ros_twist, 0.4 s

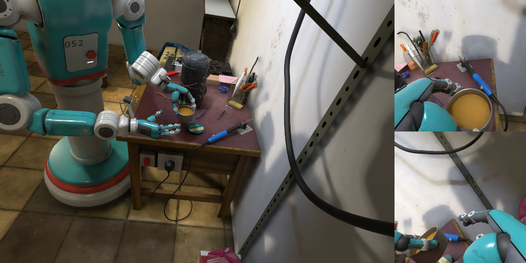R 369 109 537, -4 100 0, 100 4 -7, 63, tips 10 -8 81, 15 69 82, 4 70 83, -7 27 43, -14 26 39. L 366 169 545, 60 -9 -80, -14 -99 0, 46, tips 10 -3 83, 16 -60 83, 4 -60 83, -6 -27 38, -14 -27 34. Camera 749 -223 928, -49 59 -64, 69 71 14

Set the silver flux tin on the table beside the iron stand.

right_twist: {linear: {x: -0.014, y: -0.157, z: 0.026}, angular: {x: 0.00, y: 0.00, z: 0.00}}
right_gripper: {position: 0.063}
right_thumb: {thumb_x: 0.000, thumb_y: 0.000, thumb_z: 0.000}
right_index: {index_x: 0.000, index_y: 0.000, index_z: 0.000}
right_middle: {middle_x: 0.000, middle_y: 0.000, middle_z: 0.000}
right_ring: {ring_x: 0.000, ring_y: 0.000, ring_z: 0.000}
right_little: {little_x: 0.000, little_y: 0.000, little_z: 0.000}
left_twist: {linear: {x: 0.000, y: -0.001, z: 0.000}, angular: {x: 0.00, y: 0.00, z: 0.00}}
left_gripper: {position: 0.032}
left_thumb: {thumb_x: 0.000, thumb_y: 0.000, thumb_z: 0.000}
left_index: {index_x: 0.000, index_y: 0.000, index_z: 0.000}
left_middle: {middle_x: 0.000, middle_y: 0.000, middle_z: 0.000}
left_ring: {ring_x: 0.000, ring_y: 0.000, ring_z: 0.000}
left_little: {little_x: 0.000, little_y: 0.000, little_z: 0.000}
